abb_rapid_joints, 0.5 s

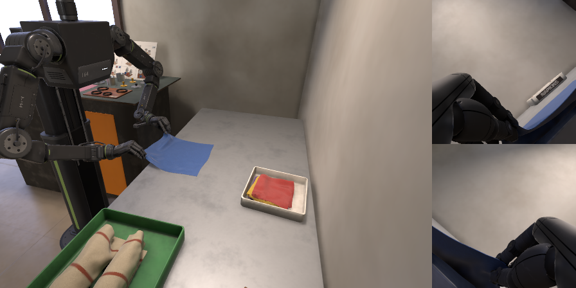R joints 5 43 -80 104 -96 -60 123, 341 -73 844, 75 30 -59, 54 22 81, 0, tips 13 35 105, 19 42 106, 2 39 105, -11 38 102, -23 40 92. L joints 21 56 -101 107 -92 -69 133, 337 156 844, 72 -31 -62, -57 24 -79, 0, tips 12 -35 106, 18 -43 106, 2 -39 106, -11 -38 102, -23 -39 92. Torso joints 809. Base. Camera 852 -856 1383, -21 85 -48, 97 25 3
T_ROB_R: MoveAbsJ [4.9,42.9,-80.0,104.3,-95.9,-59.7,122.6], vmax, fine, tool0;
T_ROB_R: g_MoveTo 0.0;
T_ROB_R: Set_thumb [13.0,35.5,104.8];
T_ROB_R: Set_index [18.5,42.4,105.5];
T_ROB_R: Set_middle [2.1,38.7,104.9];
T_ROB_R: Set_ring [-11.0,38.2,101.7];
T_ROB_R: Set_little [-23.3,39.8,92.0];
T_ROB_L: MoveAbsJ [21.0,56.1,-100.6,106.9,-91.5,-68.7,132.7], vmax, fine, tool0;
T_ROB_L: g_MoveTo 0.0;
T_ROB_L: Set_thumb [11.7,-34.9,105.7];
T_ROB_L: Set_index [18.1,-42.8,105.7];
T_ROB_L: Set_middle [2.0,-38.7,105.7];
T_ROB_L: Set_ring [-10.6,-38.0,102.4];
T_ROB_L: Set_little [-22.6,-39.4,91.8];
Set_torso [809.3];
Set_base [0.0,0.0,0.0];

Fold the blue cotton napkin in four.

T_ROB_R: MoveAbsJ [4.9,42.2,-80.2,102.7,-96.6,-59.9,123.7], vmax, fine, tool0;
T_ROB_R: Set_thumb [15.8,59.8,93.0];
T_ROB_R: Set_index [16.0,28.0,98.7];
T_ROB_R: Set_middle [3.9,32.4,101.3];
T_ROB_R: Set_ring [-10.9,38.6,101.7];
T_ROB_R: Set_little [-23.2,40.0,92.0];
T_ROB_L: MoveAbsJ [20.8,55.2,-100.6,105.4,-91.8,-68.9,133.5], vmax, fine, tool0;
T_ROB_L: Set_thumb [15.4,-64.3,92.9];
T_ROB_L: Set_index [15.8,-26.0,98.2];
T_ROB_L: Set_middle [4.0,-31.7,101.9];
T_ROB_L: Set_ring [-10.6,-37.9,102.4];
T_ROB_L: Set_little [-23.1,-40.1,91.8];
Set_torso [851.9];
